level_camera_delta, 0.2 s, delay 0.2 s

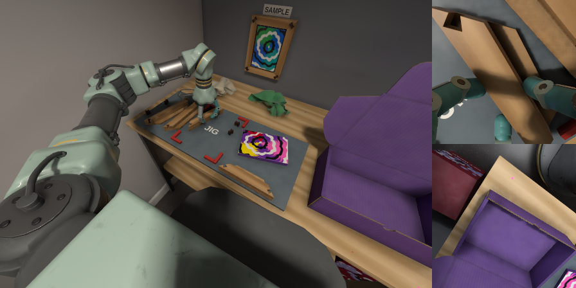R 494 198 -11, 0 100 0, -88 0 48, 142, tips 0 -82 147, 71 41 147, -71 41 147. L -46 452 533, 0 100 0, -65 0 76, 39, tips 0 29 147, 23 -14 146, -23 -14 146. Base. Head 29 50. Camera 491, 0 77 64, 100 0 0

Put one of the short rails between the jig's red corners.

R500500500 L500484499500501500481t500493498i494505498m506505498 B500500500 E500500
